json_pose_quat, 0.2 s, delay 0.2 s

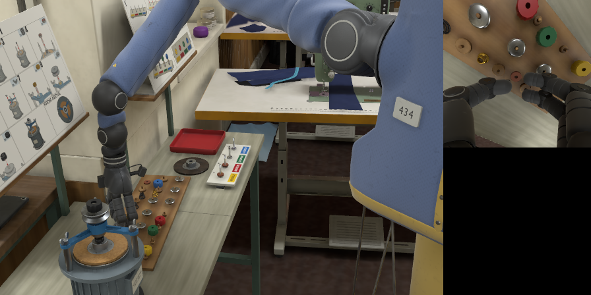R 443 -720 43, 8 7 -99, 20 98 9, 16, tips 0 -20 159, 15 19 160, -15 19 160. Base. Camera 1063 538 936, -55 -71 -44, -78 63 -4
{"arm": {"position": [0.443, -0.720, 0.043], "rotation": [0.036, 0.102, 0.993, 0.040], "gripper": 0.016, "thumb": [0.000, -0.020, 0.159], "index": [0.015, 0.019, 0.160], "middle": [-0.015, 0.019, 0.160]}, "base": [0.000, 0.000, 0.000]}

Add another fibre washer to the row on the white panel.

{"arm": {"position": [0.443, -0.720, 0.042], "rotation": [0.043, -0.141, 0.988, 0.040]}}
